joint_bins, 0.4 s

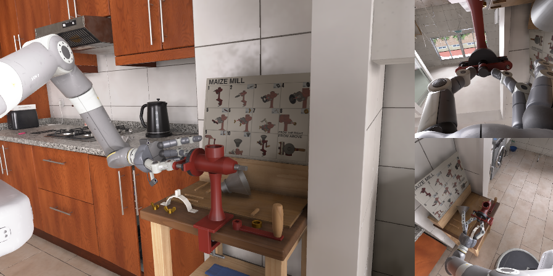R joints -40 60 -14 93 -102 114 33, 600 11 169, 16 -99 4, 97 17 18, 32, tips 0 -29 175, 30 109 169, 0 27 178, -30 109 169. Torso joints 796. Base. Camera 10 -628 389, 73 66 -18, 66 -75 -4

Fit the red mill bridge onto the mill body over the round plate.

126 129 128 126 129 130 126 71 128 124 128 128 136 122 128 129 128 128 137 121 128 128 128 128
